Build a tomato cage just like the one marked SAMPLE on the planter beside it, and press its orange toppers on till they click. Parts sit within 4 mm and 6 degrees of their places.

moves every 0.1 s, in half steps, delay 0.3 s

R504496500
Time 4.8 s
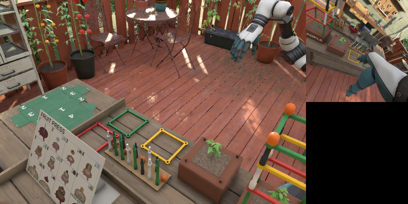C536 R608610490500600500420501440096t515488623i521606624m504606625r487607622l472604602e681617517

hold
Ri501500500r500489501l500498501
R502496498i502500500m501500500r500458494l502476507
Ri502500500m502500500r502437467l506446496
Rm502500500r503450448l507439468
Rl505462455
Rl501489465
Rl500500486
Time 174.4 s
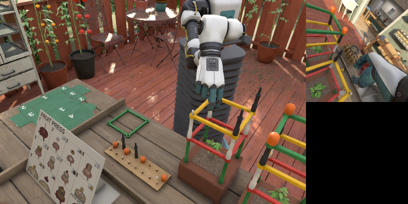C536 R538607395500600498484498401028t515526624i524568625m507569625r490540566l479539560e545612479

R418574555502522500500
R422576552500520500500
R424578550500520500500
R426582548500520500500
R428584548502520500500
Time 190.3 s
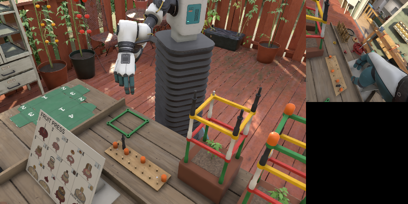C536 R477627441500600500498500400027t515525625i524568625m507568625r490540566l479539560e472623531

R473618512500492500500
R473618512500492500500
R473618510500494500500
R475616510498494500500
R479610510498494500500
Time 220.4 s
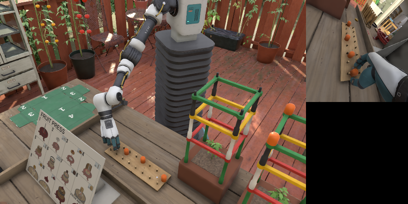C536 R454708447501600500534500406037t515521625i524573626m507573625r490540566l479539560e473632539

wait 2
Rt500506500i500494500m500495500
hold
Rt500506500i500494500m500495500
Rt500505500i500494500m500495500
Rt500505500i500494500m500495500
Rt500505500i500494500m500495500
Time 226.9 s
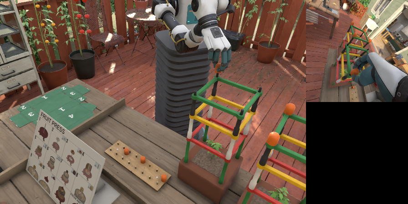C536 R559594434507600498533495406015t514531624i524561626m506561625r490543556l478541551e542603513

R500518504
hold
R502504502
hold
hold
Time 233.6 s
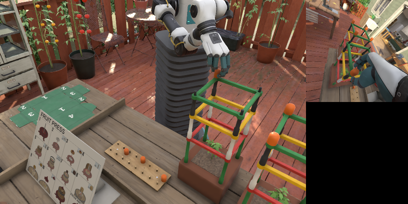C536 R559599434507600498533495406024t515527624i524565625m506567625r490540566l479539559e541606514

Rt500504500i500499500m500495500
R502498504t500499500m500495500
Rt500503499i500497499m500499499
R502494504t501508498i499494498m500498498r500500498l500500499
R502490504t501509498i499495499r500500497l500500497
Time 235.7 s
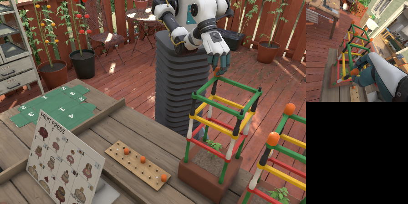C536 R559598434507600498533495406016t515530624i524562625m506561625r490542557l478542551e541605514

hold
R500502504
R500506504
R500506504
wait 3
R502496504t501506499i499496499m500498499
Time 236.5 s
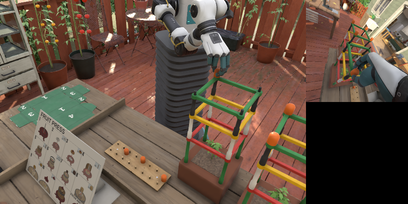C536 R559599434507600498533495406016t514530624i524562625m506561625r490543556l478542551e541606515

Rt501500500i500499500m500499500
Rt500498500i500502500m500502500
Rt500496500i500504500m500504500
Rt500491500i500512500m500512500r500499502l500499501
Rr500497503l501497503
Rt500496500i500507500r500498506l500499504
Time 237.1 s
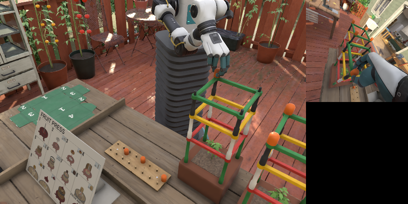C536 R559599434507600498533495406021t515527624i524564626m506563625r490543556l478542551e541606515

Ri500501500r500499504l500499503
Rr500500503l500501504
Rr500500502l501499504
R502486504r500500502l501499504
R500470504r500500502
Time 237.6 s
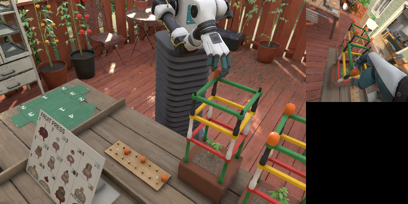C536 R559599434507600498533495406038t515521624i524573626m506574625r490540562l478540556e541606515

R500450502r500500502
R498440502r500500502
R482444497500502500500
R455462488500506500500
R432488479500510500500
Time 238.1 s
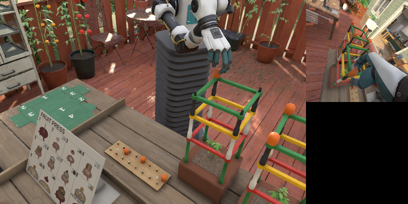C536 R559590434507600498533495406038t515521624i524573626m506574625r490540565l479539559e542601513

R424510476500512500500
R430520480500510500500
R449518486500508500500
R469508492
R488502499
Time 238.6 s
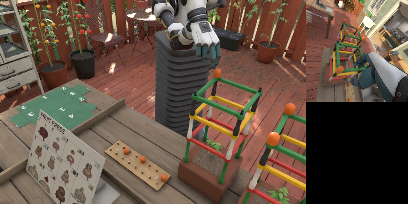C536 R543590429507600498526496403038t515521624i524573626m506574625r490540566l479539560e532598509

hold
hold
hold
hold
B505503500
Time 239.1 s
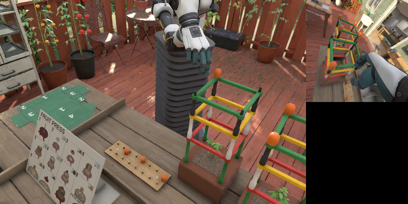C536 R541592428507600497525496403038t515521624i524573626m506574625r490540566l479539560e530599509

B515509500
B526515499
B534520499
B538523499
B540524500
B537522500
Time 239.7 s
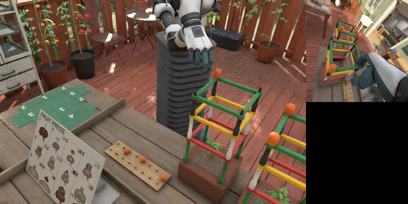C536 R547591422507600497524495403038t515521624i524573626m506574625r490540566l479539560e538599502

B531518499
B522513499
B512507500
hold
hold
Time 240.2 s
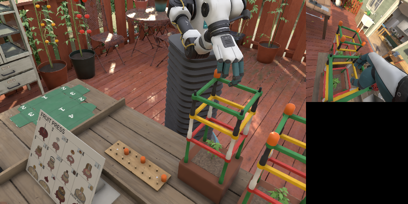C536 R564592407507600498524496403038t515521624i524573626m506574625r490540566l479539560e552600488

hold
hold
hold
hold
hold
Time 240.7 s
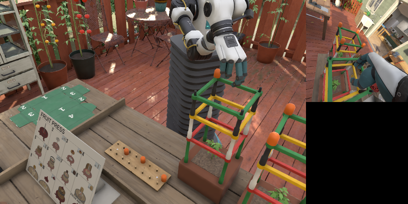C536 R563591408507600497524495403038t515521624i524573626m506574625r490540566l479539560e553599488

hold
hold
hold
R498496504
R481492508
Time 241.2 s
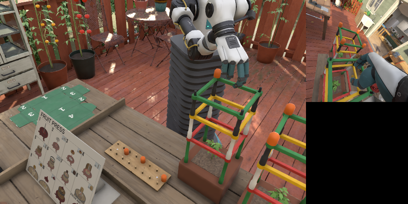C536 R564591407507600497524496403038t515521624i524573626m506574625r490540566l479539560e553599488

R457486513500502502500
R425478520500506502500
R404472526500508502500
R386472529502508502500
R382476532502506504500
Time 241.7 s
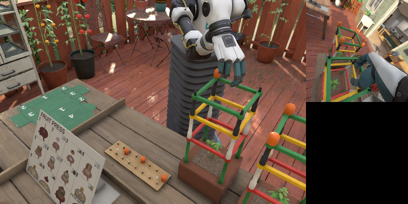C536 R556590409506600497523496403038t515521624i524573626m506574625r490540566l479539560e548600487

R380484532502506504500
R382494530502508504500
R382508530502508504500
R382520530502508504500
R386530529500508504500
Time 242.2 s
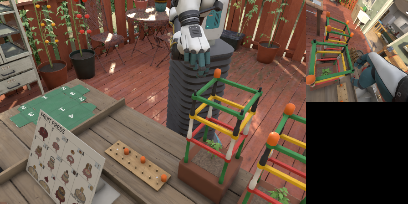C536 R531586414504600498518497402038t515521624i524573626m506574625r490540566l479539560e527600487

R388538529500508502500
R396548528500506502500
R406556526502506502500
R429570520
R453580514500504502500
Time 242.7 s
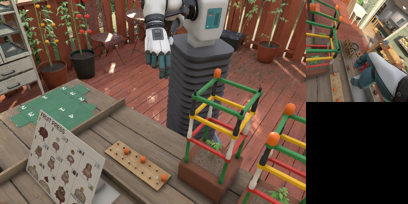C536 R502593421501600499511499401038t515521624i524573626m506574625r490540566l479539560e500606498

R477586510
R492586505
R500584502
R502586502
R502584502
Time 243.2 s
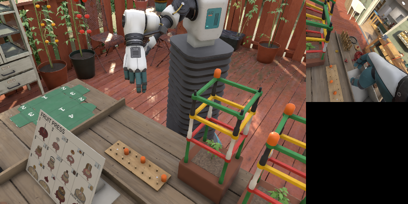C536 R489614424500600500508500400038t515521624i524573626m506574625r490540566l479539560e481611514

R502586502
R502584502
R502584502
R502582502
R502584502
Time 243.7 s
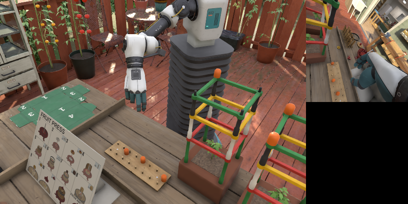C536 R489635424500600500508500400038t515521624i524573626m506574625r490540566l479539560e478617522

R502586502
R500584502
R502582502
R502584504
R502584502
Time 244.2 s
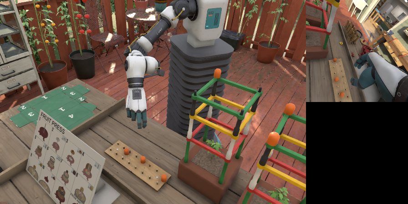C536 R489656424500600500508500400038t515521624i524573626m506574625r490540566l479539560e481625527

R502584502
R502584502
R502584502
R502584502
R502580502
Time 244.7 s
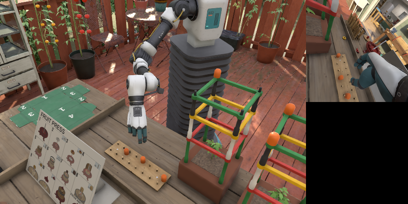C536 R489675424500600500508500400038t515521624i524573626m506574625r490540566l479539560e488634528

R502568502
R502552502
R502528502
R502510502
R500498502
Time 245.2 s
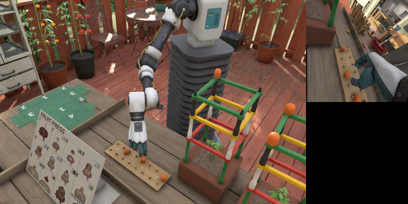C536 R489694424500600500508500400038t515521624i524573626m506574625r490540566l479539560e496639527

hold
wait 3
R502496500
hold
hold
hold
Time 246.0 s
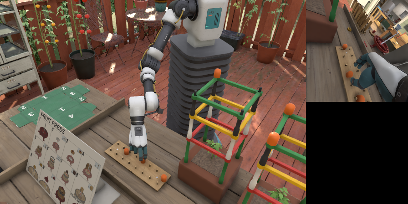C536 R489697424500600500508500400038t515521624i524573626m506574625r490540566l479539560e497640527

R502508502
R502522502
R502534502
R502534502
R502530502
R502524502
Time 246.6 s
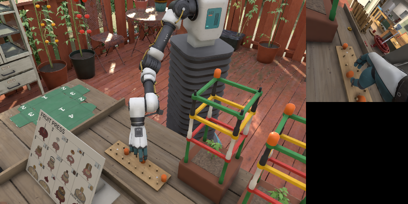C536 R489701424500600500508500400038t515521624i524573626m506574625r490540566l479539560e499640526

R502514502500500500500
hold
hold
hold
hold
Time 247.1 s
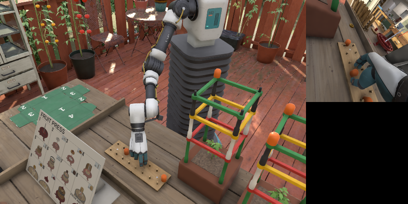C536 R489707424500600500508500400038t515521624i524573626m506574625r490540566l479539560e502641524

Rt500505500i500494500m500495500
hold
Rt500505500i500494500m500495500
Rt500504500i500494500m500495500
Rt500504500i500494500m500495500
Rt500504500i500493500m500495500
Rt500504500i500493499m500495500
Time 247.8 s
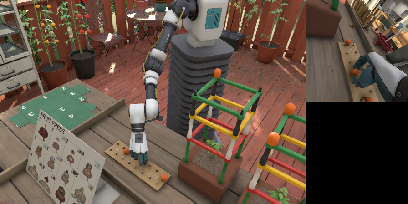C536 R489707424500600500508500400025t515526624i524566626m506567625r490540566l479539560e502641524

Rt500499500i500498499m500495500
Rm500495500
Rt501504499i499497499m500500499
Rt501512498i499495499m500499499r500500499l500500499
Rt501517496i499492498m500497498r500500497l500500497
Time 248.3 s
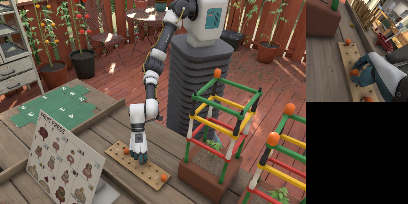C536 R489707424500600500508500400019t515526625i524561625m506560626r490540566l479539560e502641524

R502484502t501514496m500495498l501500497
R502464502m500494498r500500497
R500436502t502513496r500500497l501501498
R502414502l500500498
R500400502t502514496i498492497m500494497r500500497l500500498
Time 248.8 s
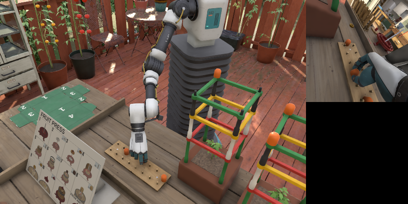C536 R489704424500600500508500400016t514529624i525560626m506561625r490540562l479539556e501641525

R502398502r500500497l500500498
R502398502t503516496i498491497m499493497l500501498
R502396502r500501498l500501498
R502396502t503517495l500501498
R502398502m500493497
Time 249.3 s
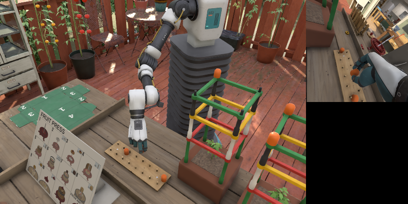C536 R489681424500600500508500400016t514529624i524560625m506561625r490540558l479540553e491636528

R502396502i498490497r500501499l500501499
R500396502t502518495
R500394500
R502396502r499501499
R502396502
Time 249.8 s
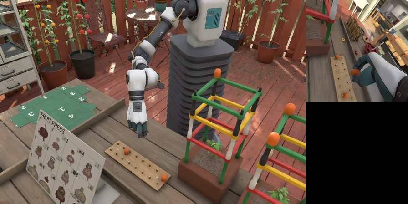C536 R489657424500600500508500400015t515530624i525560626m506561625r490541557l478541551e482627527

R502396502
R502396502
R502396502
R502396502
R504396500
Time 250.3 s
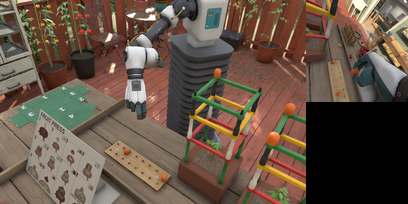C536 R489633424500600500508500400015t514530624i525559626m506561625r490542556l478542551e478617522

R511398493
R522402480
R543416462
R568436442
R585458429
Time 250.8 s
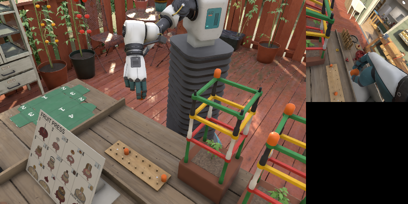C536 R491609421500600500508500400015t514530624i525559626m506561625r490542556l478542551e486611510

R592470422
R592474420
R592474422
R595474428
R601474436
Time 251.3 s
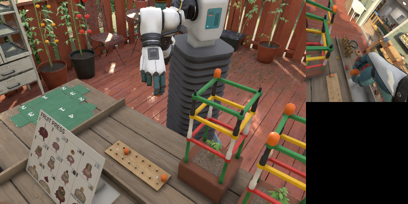C536 R509601405501600501508501400015t514530624i525559626m506561625r490542556l478542551e517602489

R606474449
R614474465
R619474482
R620472500
R618472517
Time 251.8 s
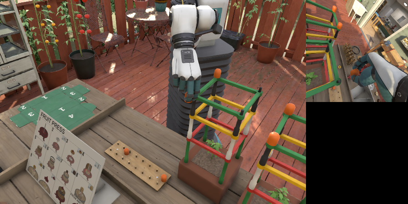C536 R533595391500600501508501400015t514530624i525559626m506561625r490542556l478542551e539584484

R615474533
R612474545
R611476553
R609476555
R611476555
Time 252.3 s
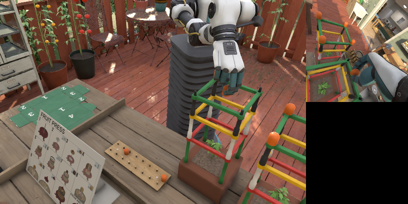C536 R563589396500600500508500400015t514530624i525559626m506561625r490542556l478542551e556583486

R602484552502498500500
R590502547
R563522535
R536536519
R511532507
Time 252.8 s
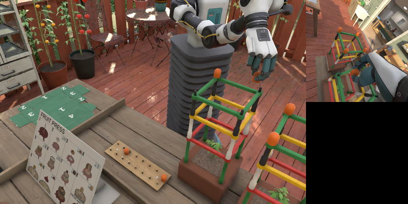C536 R587587407500600500509500400015t514530624i525559626m506561625r490542556l478542551e571587491

R502518504
hold
hold
R502498504
hold
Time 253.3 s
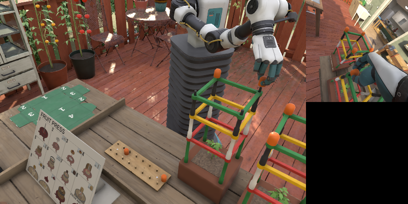C536 R589592408500600501509501400015t514530624i525559626m506561625r490542556l478542551e574592493

hold
hold
R502502504
R502508506
R502516506
R502518506
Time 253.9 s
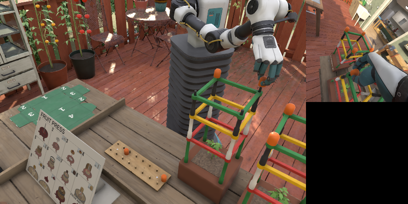C536 R589593408500600501509501400015t514530624i525559626m506561625r490542556l478542551e574593493

R502522504
R502522504
hold
R500504504
R500498504
